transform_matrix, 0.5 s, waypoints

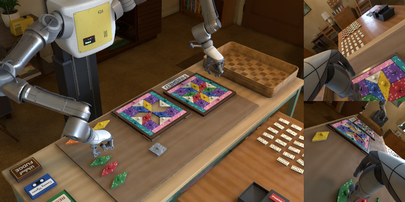R 581 -339 55, 1 1 -100, 4 100 1, 11, tips 17 32 122, 18 70 124, 7 47 80, -11 44 71. L 616 368 142, 0 0 -100, -100 -9 0, 11, tips 17 -32 122, 18 -70 124, 7 -47 80, -11 -44 71. Base. Camera 1460 -905 1092, -57 56 -60, 70 71 0
right matrix: -0.999 0.044 0.006 0.581 0.044 0.999 0.013 -0.339 -0.006 0.013 -1.000 0.055; gripper: 0.011; thumb: 0.017 0.032 0.122; index: 0.018 0.070 0.124; middle: 0.007 0.047 0.080; ring: -0.011 0.044 0.071
left matrix: 0.085 -0.996 0.002 0.616 -0.996 -0.085 -0.004 0.368 0.004 -0.002 -1.000 0.142; gripper: 0.011; thumb: 0.017 -0.032 0.122; index: 0.018 -0.070 0.124; middle: 0.007 -0.047 0.080; ring: -0.011 -0.044 0.071
base: 0.000 0.000 0.000

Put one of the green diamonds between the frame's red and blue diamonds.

right matrix: -1.000 0.005 0.000 0.587 0.005 1.000 -0.004 -0.357 0.000 -0.004 -1.000 0.040; gripper: 0.010; thumb: 0.016 0.032 0.122; middle: 0.007 0.047 0.081
left matrix: 0.085 -0.996 0.001 0.617 -0.996 -0.085 -0.004 0.368 0.004 -0.001 -1.000 0.142; ring: -0.011 -0.044 0.070
